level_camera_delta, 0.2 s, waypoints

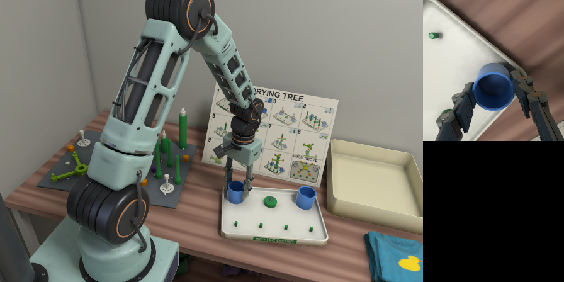R 114 685 745, 0 100 -1, -77 1 63, 52. Base. Camera 747, 3 57 82, 100 -5 0

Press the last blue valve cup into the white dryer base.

R500512500500500500491 B500500500
